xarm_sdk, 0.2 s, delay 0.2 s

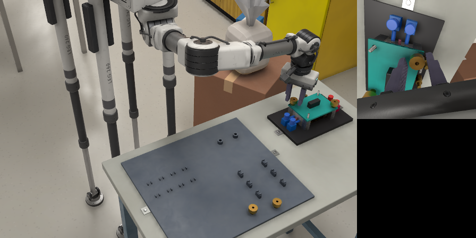R 678 213 79, 0 0 -100, -97 -22 0, 33. Base. Camera 1258 -885 1038, -54 52 -66, 70 72 0
arm.set_servo_cartesian([678.1, 212.8, 79.3, 179.9, 0.0, -77.2])
arm.set_gripper_position(257)
base.move(0.0, 0.0, 0.0)

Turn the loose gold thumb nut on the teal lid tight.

arm.set_servo_cartesian([677.7, 213.3, 79.0, 179.9, -0.1, -24.2])
